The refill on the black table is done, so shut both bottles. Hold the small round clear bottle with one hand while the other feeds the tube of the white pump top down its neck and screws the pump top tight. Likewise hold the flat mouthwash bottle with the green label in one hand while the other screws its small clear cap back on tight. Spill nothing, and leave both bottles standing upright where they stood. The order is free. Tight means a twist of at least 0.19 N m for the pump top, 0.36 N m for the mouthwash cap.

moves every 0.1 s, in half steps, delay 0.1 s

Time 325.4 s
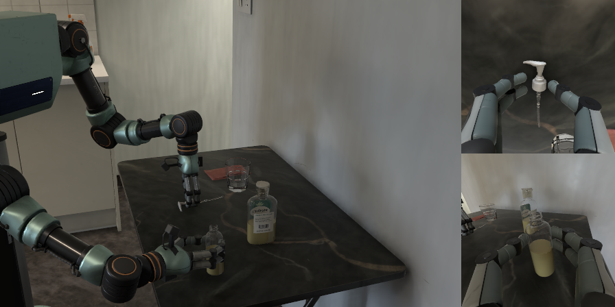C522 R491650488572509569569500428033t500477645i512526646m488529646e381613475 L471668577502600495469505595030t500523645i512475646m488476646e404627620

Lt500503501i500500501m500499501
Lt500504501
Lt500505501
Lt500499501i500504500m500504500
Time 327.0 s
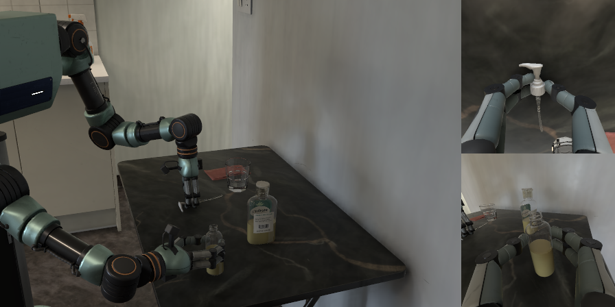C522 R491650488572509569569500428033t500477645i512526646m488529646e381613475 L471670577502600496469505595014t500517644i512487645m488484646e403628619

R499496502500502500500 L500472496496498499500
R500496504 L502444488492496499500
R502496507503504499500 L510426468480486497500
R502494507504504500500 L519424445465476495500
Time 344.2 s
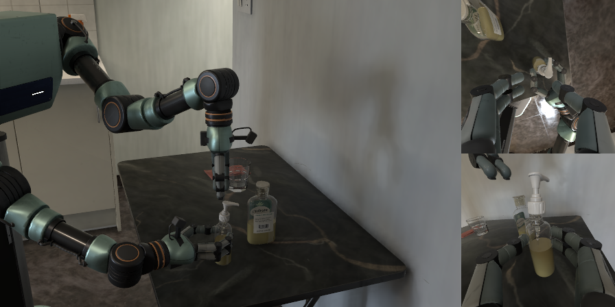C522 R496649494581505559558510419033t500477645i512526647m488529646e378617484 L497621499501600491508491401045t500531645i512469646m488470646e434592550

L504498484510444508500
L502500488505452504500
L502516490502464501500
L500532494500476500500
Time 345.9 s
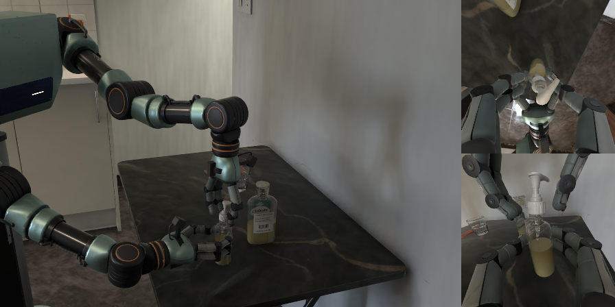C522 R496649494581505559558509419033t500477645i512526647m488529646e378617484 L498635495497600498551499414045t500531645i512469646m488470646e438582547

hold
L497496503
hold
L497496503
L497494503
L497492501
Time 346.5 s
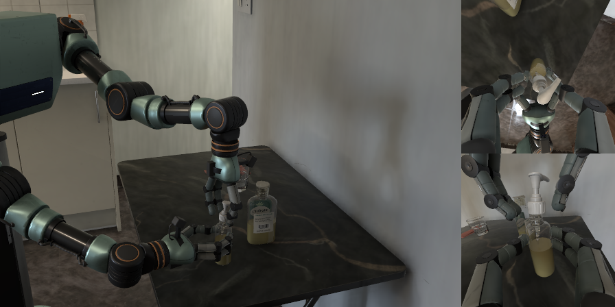C522 R496649494581505559558509419033t500477645i512526647m488529646e378617484 L498635495497600498551499414045t500531645i512469646m488470646e438583547

L497494501
hold
L497498503
hold
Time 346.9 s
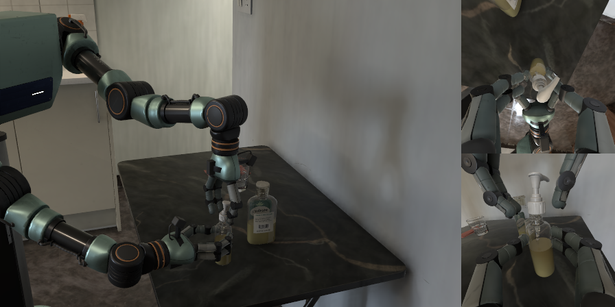C522 R496649494581505559558509419033t500477645i512526647m488529646e378617484 L498634495497600498551499414045t500531645i512469646m488470646e438582547

Lt500496500i500505500m500504500
hold
Li500505500
Lt500496500i500505500m500504500
Li500505500m500504500
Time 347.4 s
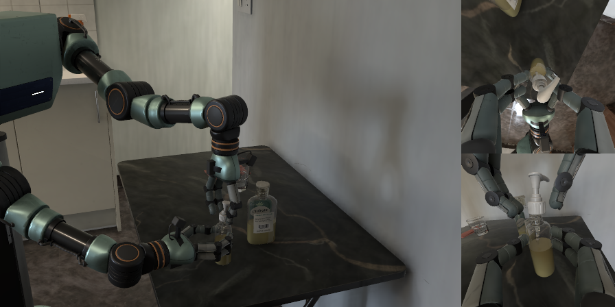C522 R496649494581505559558509419033t500477645i512526647m488529646e378617484 L498634495497600498551499414037t500528645i512474646m488473646e438583547

Lt500496500i500505500
Lt500496500i500505500m500504500
Lt500497501i500505500m500504501
Lt500497501i500505500
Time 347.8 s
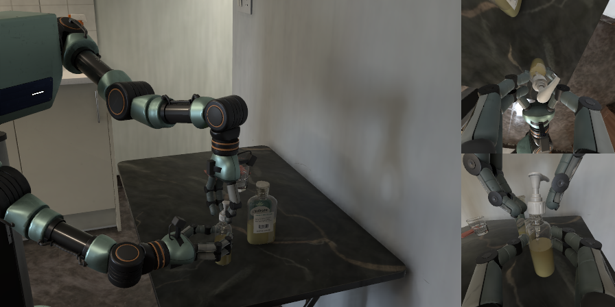C522 R496649494581505559558509419033t500477645i512526647m488529646e378617484 L498634495497600498551499414028t500523645i512479646m488477646e438583547

Lt500496500i500505500m500504500
Lt500495500i500505500m500505500
Lt500495500i500505500m500505500
Lt500501500i500500499m500505500
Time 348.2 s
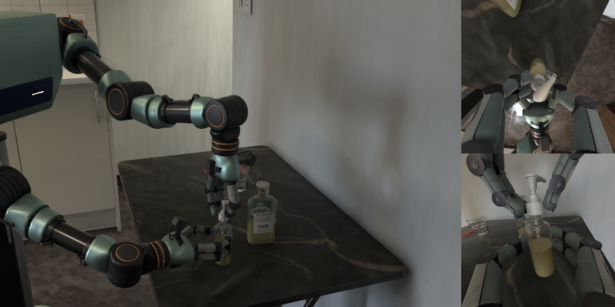C522 R496649494581505559558509419033t500477645i512526647m488529646e378617484 L498634495497600498551499414020t500520646i512484647m488482647e438582547

Lt500501500m500505500
Lm500505500
Lm500505500
Li500499501m500503500
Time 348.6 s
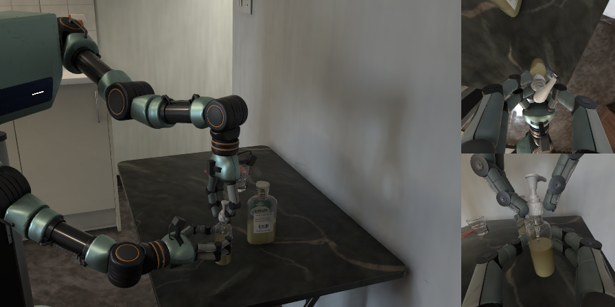C522 R496649494581505559558509419033t500477645i512526647m488529646e378617484 L498634495497600498551499414018t500520646i512484646m488487647e438582547

Lt500495499i500501500m500502499
Lt500494498i500502499m500502498
hold
Lt500495498i500504499m500505498
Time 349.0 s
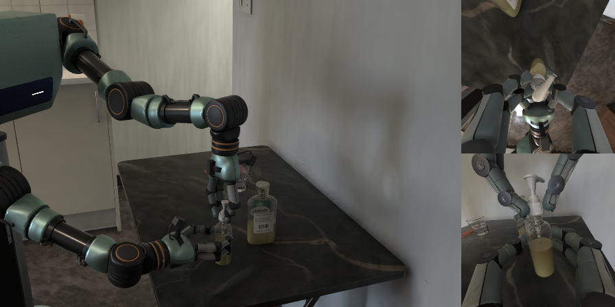C522 R496649494581505559558510419033t500477645i512526647m488529646e378617484 L498634495497600498551499414016t500519646i512484646m488488647e438583547

Lt500495498m500506498
Lt500494498i500505499
hold
hold
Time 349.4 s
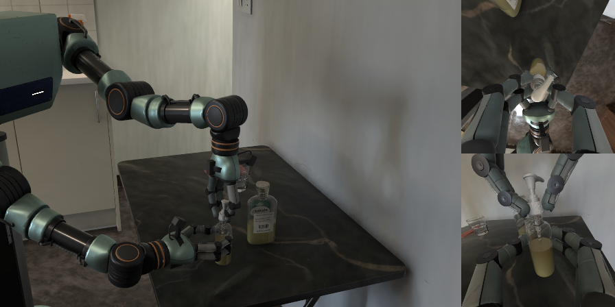C522 R496649494581505559558509419033t500477645i512526647m488529646e378617484 L498634495497600498551499414015t500518645i512484646m488488646e438582547

L494498500
L492498499
L494498500
L497500501
L499500504
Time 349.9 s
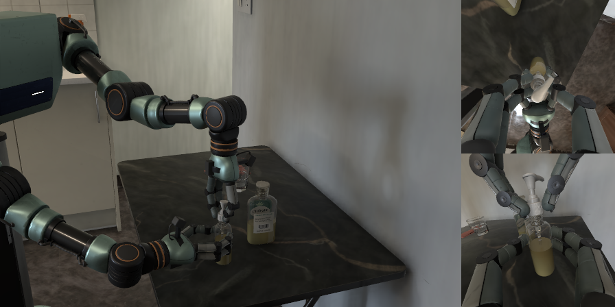C522 R496649494581505559558510419033t500477645i512526647m488529646e378617484 L497634494497600498551499414015t500518645i512484646m488488646e437583547

L498500506
L495500507
L492500503
hold
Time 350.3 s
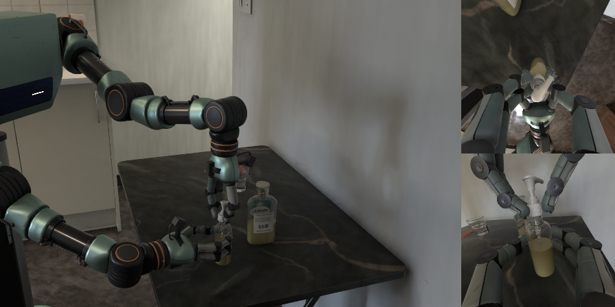C522 R496649494581505559558510419033t500477645i512526647m488529646e378617484 L497635495497600498551499414015t500518645i512484646m488488646e437583547

L493498497
L495500496
L499500497
L502500501
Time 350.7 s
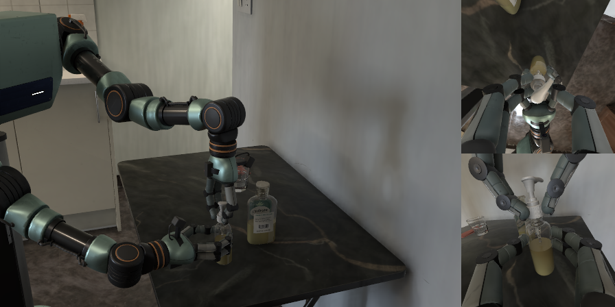C522 R496649494581504559558509419033t500477645i512526646m488529646e378618484 L497635494497600498551499414014t500518645i512484646m488489646e437583547

L501498503
L499500504
L496500505
L494500504
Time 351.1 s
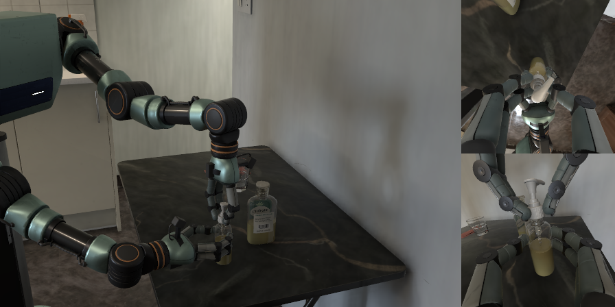C522 R496648494581504559558510419033t500477645i512526646m488529646e378617484 L497636494497600498551499414014t500518645i512484646m488488646e438582547

hold
hold
hold
hold
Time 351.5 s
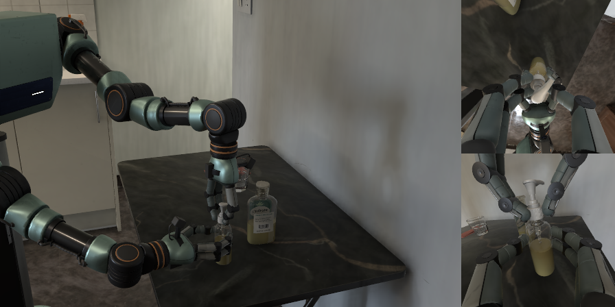C522 R496649494581505559558510419033t500477645i512526646m488529646e378618484 L497636494497600498551499414014t500518645i512484646m488489646e437583547

Lt500490497i500509497m500509497
Lt500483494i500514495m500514495
Lt500481492i500515494m500515494
hold
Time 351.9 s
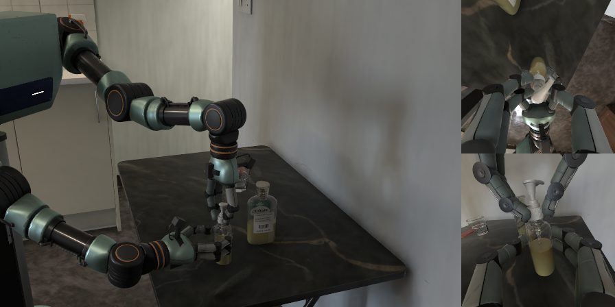C522 R496649494581504559558509419033t500477645i512526646m488529646e378618484 L497636494497600498551499414013t500517645i512485646m488490646e437583547

Li500515494
hold
hold
hold
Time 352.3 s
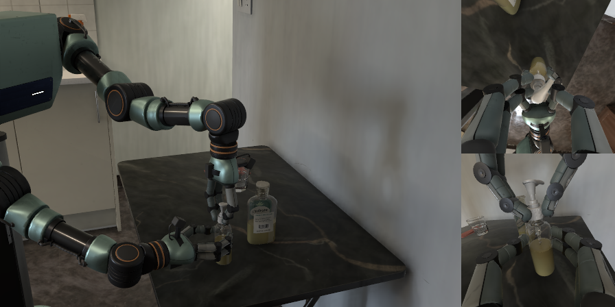C522 R496649494581504559558509419033t500477645i512526646m488529646e378617484 L497636494497600498551499414012t500517645i512485646m488490646e437583547

L497498503498538499500
L497498503497578497500
L496498505497600497500
L497498503497600497500
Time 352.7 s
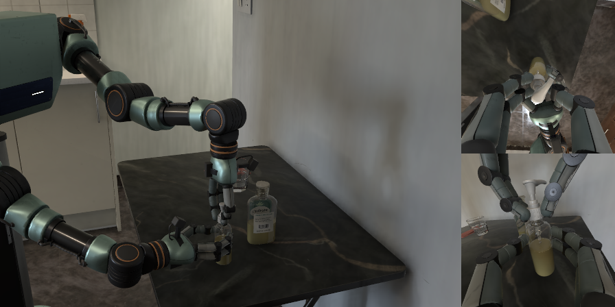C522 R496649494581504559558509419033t500477645i512526646m488529646e378617484 L497636495498600497527498404012t500517645i512485646m488490646e437584547

L497498503497602497500
L497500503497602497500
L497500503499600497500
L499498504498602499500
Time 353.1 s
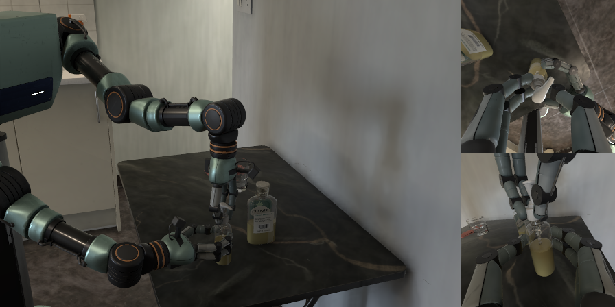C522 R496649494581505559558509419033t500477645i512526646m488529646e378618484 L497636495498600498458497409012t500517645i512485646m488490646e437585547

L499498504496602499500
L499498504496600499500
L499498504497600497500
L499498502497598497500
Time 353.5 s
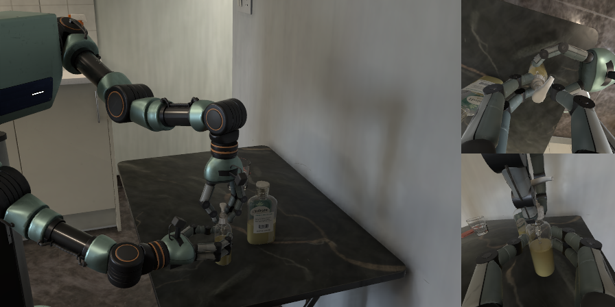C522 R496649494581505559558510419033t500477645i512526646m488529646e378618484 L497636495497600498408497460012t500517645i512485646m488490646e437584547

L497500501497602497500
L497498501496602499500
L497498501496602499500
L499498502499600497500
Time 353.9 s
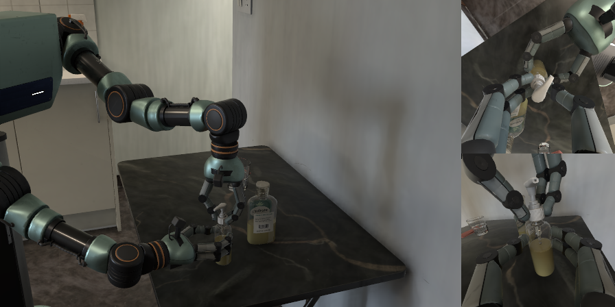C522 R496649494581505559558510419033t500477645i512526646m488529646e378618484 L498636495498600497405499530012t500517645i512485646m488490646e437584548

L498498499499602497500
L498498499497600497500
L498498499496600499500
L497498501496600499500t500480491i500516493m500515493
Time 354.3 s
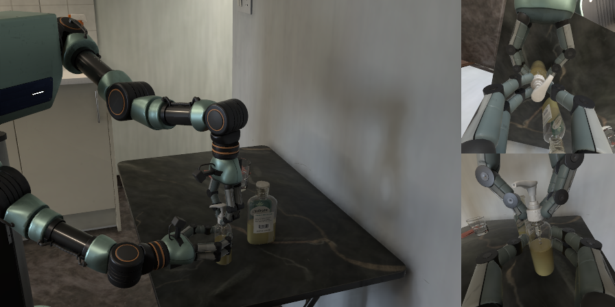C522 R496649494581504559558510419033t500477645i512526646m488529646e378618484 L498636495498600498448501585012t500517645i512485646m488490646e438583547

L497498501497598497500t500481492i500515494m500514494
L496500500497598497500t500479490i500517493m500516493
L496498499499600497500t500482492i500515494m500514494
L496498499499600497500t500480491i500516493
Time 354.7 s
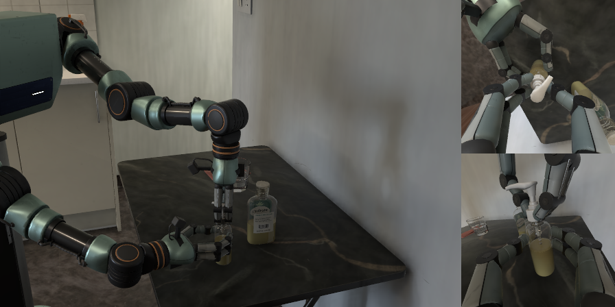C522 R496649494581505559558510419033t500477645i512526646m488529646e378618484 L498636495498600497516503599012t500517645i512485646m488490646e438583547

L496498500497600497500t500478489i500518492m500516492
L494498500496600499500t500482492i500515494m500513494
L493498502496600499500t500479491i500517493m500516493
L495498502497598497500t500477489i500519492m500518492
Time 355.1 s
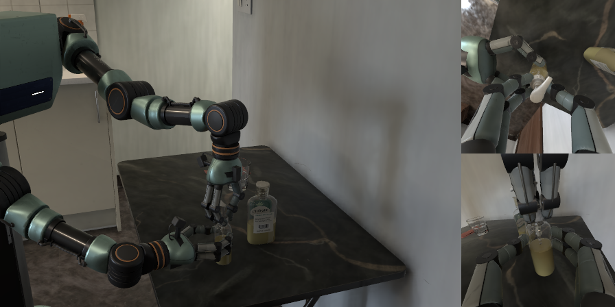C522 R496649494581505559558510419033t500477645i512526646m488529646e378618484 L498637494498600497577503564012t500517645i512485646m488490646e438582547

L493500502497600497500t500475487i500521490m500519490
L493498502499600497500t500477489i500519492m500518492
L495498502499602497500t500482492i500515494m500513494
L495498502499594497500t500480491i500517493m500515493
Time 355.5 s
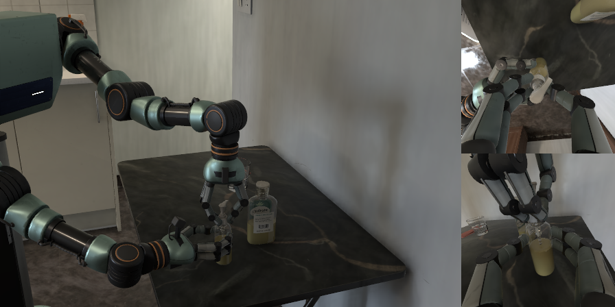C522 R496649494581505559558509419033t500477645i512526646m488529646e378618484 L498637494498600497600502498011t500516645i512485646m488491646e438583547

L497498503498560499500t500477489i500520491m500517491
Lt500482493i500516494m500513494
hold
Lt500482492
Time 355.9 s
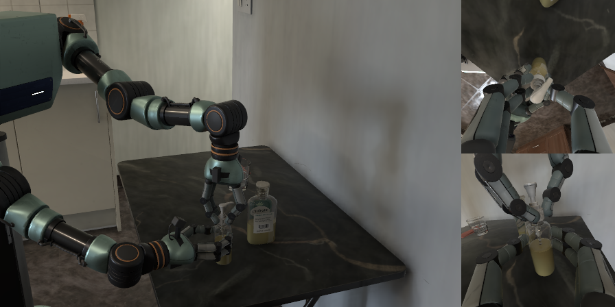C522 R496649494581504559558509419033t500477645i512526646m488529646e378618484 L497637494497600498589502455012t500517645i512485646m488491646e438582547

Li500515494
hold
Lt500490496i500509497m500507497
Lt500499500i500501500m500501500
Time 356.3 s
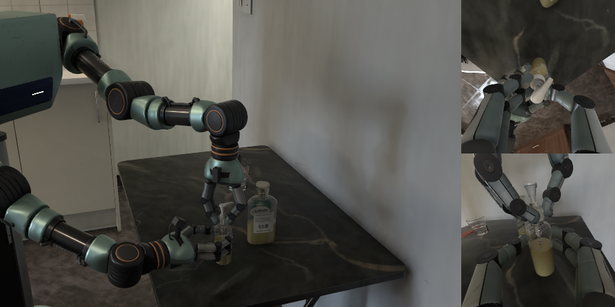C522 R496649494581505559558510419033t500477645i512526646m488529646e378617484 L497637494497600498589502455012t500517645i512485646m488491646e438582547

Lt500501500i500499500m500499500
Lt500502500i500497500m500498500
Lt500503500i500497500m500497500
Lt500507500i500493500m500489500
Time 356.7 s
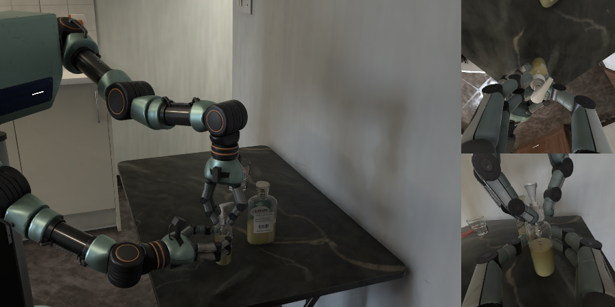C522 R496649494581505559558510419033t500477645i512526646m488529646e378617484 L497637494497600498589502455016t500519646i512483646m488488647e438582547

Lt500515500i500485500m500479500
Lt500511500i500488500m500483500
hold
hold
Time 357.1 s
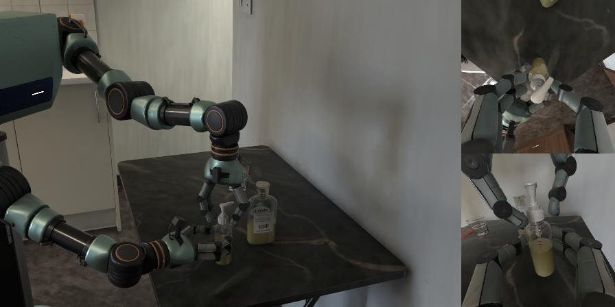C522 R496648494581505559558509419033t500477645i512526646m488529646e378617484 L497637494497600498589502455042t500531646i512471647m488472647e438582547

hold
hold
L497498501500480500500
L497498501502438501500
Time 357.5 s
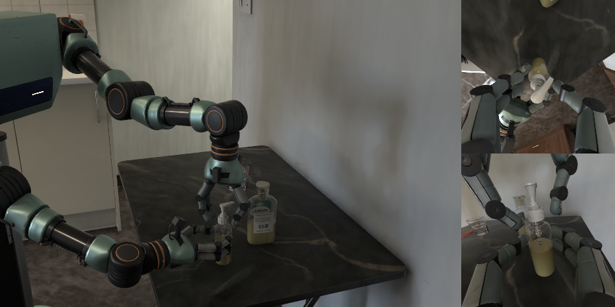C522 R496648494581505559558509419033t500477645i512526646m488529646e378617484 L497637494497600498589502455047t500533646i512469647m488469647e438582547

L499496502502404501500
L500496504502390501500
L500498504503386503500
L500498504503386503500
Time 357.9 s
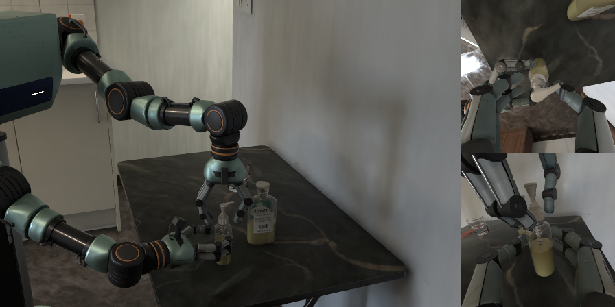C522 R496649494581505559558509419033t500477645i512526646m488529646e378617484 L498637494498600497599502511047t500533646i512469647m488469647e438583547

L499496504503388503500
L498498506503386503500
L498498506501388503500
L496498505501386503500
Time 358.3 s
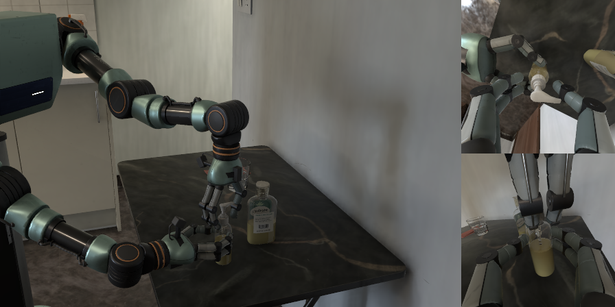C522 R496649494581505559558510419033t500477645i512526646m488529646e378617484 L498637495497600498561503579047t500533646i512469647m488469647e439581547

L495498507503388503500
L496498505503386503500
L496496505504386501500
L494496504503388503500
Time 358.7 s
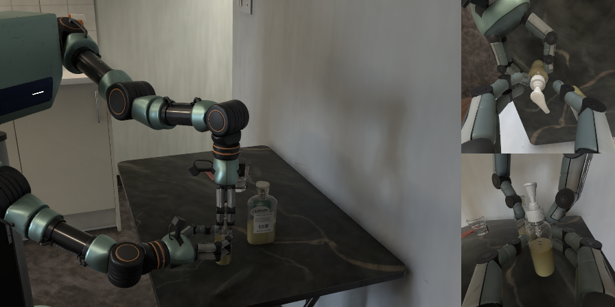C522 R496649494581505559558509419033t500477645i512526646m488529646e378617484 L498637495497600497484502599047t500533646i512469647m488469647e438583548

L492498503503386503500
L495498502503386503500
L495498502504388501500
L496496500502386501500
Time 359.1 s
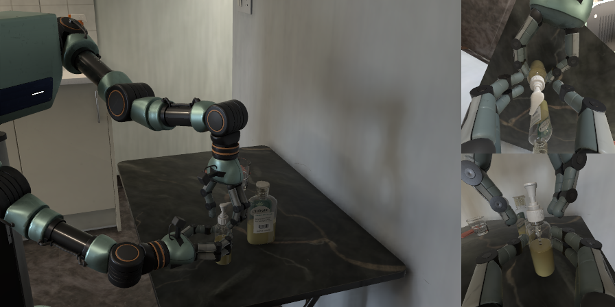C522 R496649494581505559558509419033t500477645i512526646m488529646e378617484 L498637495497600498418499558047t500533646i512469647m488469647e438584548

L494498500501388503500
L494498500503388503500
L496498500503386503500
L498496499503384503500
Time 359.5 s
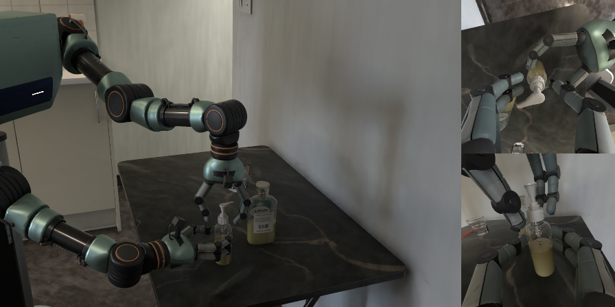C522 R496648494581505559558509419033t500477645i512526646m488529646e378617484 L497637495497600498402497482047t500533646i512469647m488469647e437584547

L498496499501386503500
L497496501504388501500
L497498501504388501500
L500496500504386501500
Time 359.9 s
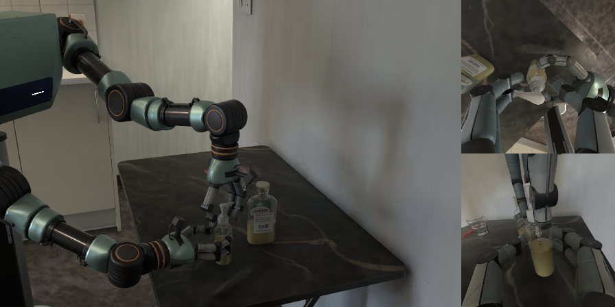C522 R496649494581505559558509419033t500477645i512526646m488529646e378617484 L497637495497600498446496416047t500533646i512469647m488469647e437583547

L499498502501406503500
L499498502499448502500
L497498503
hold
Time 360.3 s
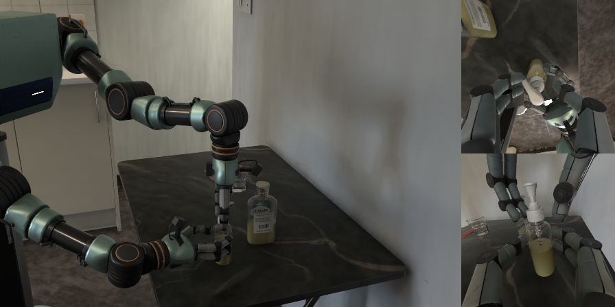C522 R496649494581505559558509419033t500477645i512526646m488529646e378617484 L498637494497600497505497400047t500533646i512469647m488469647e438582547

hold
Lt500498500i500502500m500502500
Lt500495500i500505500m500505500
Lt500495500
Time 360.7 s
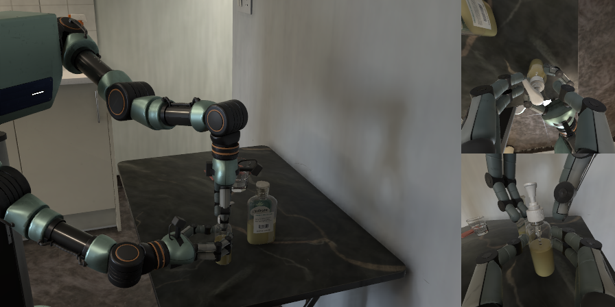C522 R496649494581505559558509419033t500477645i512526646m488529646e378617484 L498637494497600497506497400047t500533646i512469647m488469647e438583547

Lt500494500i500505500m500505500
Lt500494500i500505500m500505500
Lt500494500i500505500m500505500
Lt500494500i500505500m500505500
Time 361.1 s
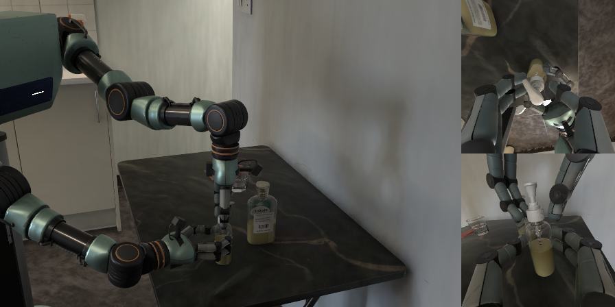C522 R496649494581505559558509419033t500477645i512526646m488529646e378617484 L498637494497600497506497400034t500526646i512475646m488475647e438583547

Lt500494500i500505500m500505500
Lt500494500i500505500m500505500
Lt500494500i500505500m500505500
Lt500494500i500505500m500505500
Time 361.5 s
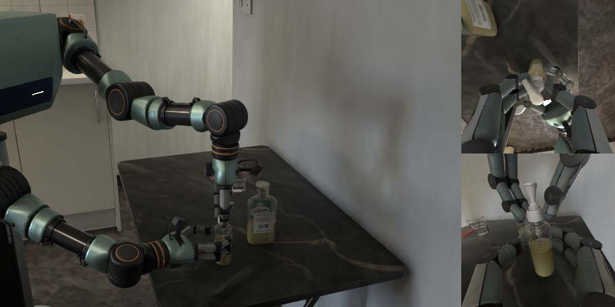C522 R496649494581505559558509419033t500477645i512526646m488529646e378617484 L498637494497600497506497400021t500518646i512481646m488480647e438583547

Lt500500499i500502500m500505500
Lt500496498i500502499m500502499
Lt500486494i500510496m500509496
Lt500476489i500517493m500516493
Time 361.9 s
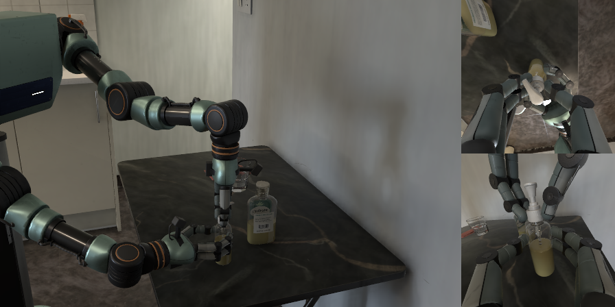C522 R496649494581505559558509419033t500477645i512526646m488529646e378617484 L498637494497600497506497400017t500517646i512483647m488484647e438583547

Lt500476488i500517493m500517493
Li500517493m500517493
hold
Lt500478489
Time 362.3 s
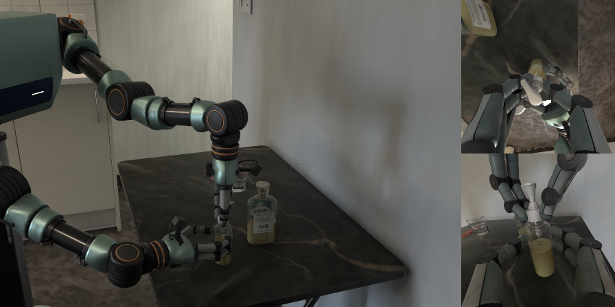C522 R496648494581505559558509419033t500477645i512526646m488529646e378618484 L498637494497600497506497400013t500514645i512484646m488484646e438583547

hold
hold
hold
L495498502499540497500
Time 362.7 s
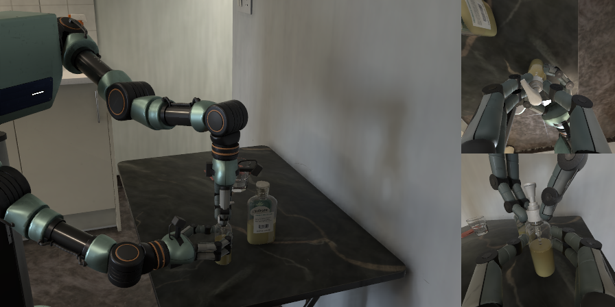C522 R496648494581505559558509419033t500477645i512526646m488529646e378618484 L498637494497600497506497400013t500514645i512484646m488484646e438583547

L495498502499582497500
L493498502499602497500
L494496504497602497500t500477488i500518492m500519492
L494498504497604497500
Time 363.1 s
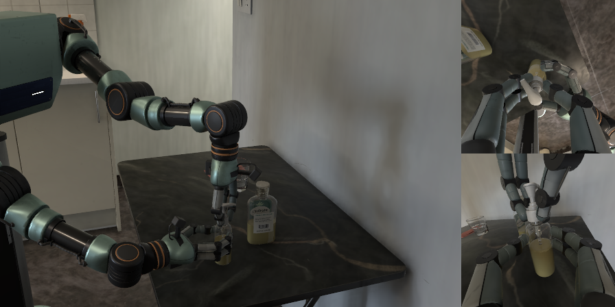C522 R496648494581505559558509419033t500477645i512526646m488529646e378618484 L497637494497600498462497408013t500514645i512484646m488484646e438583547

L494498504497602497500t500474486i500520491m500520491
L494498504498602499500
L493498506498604499500
L495496507497602497500
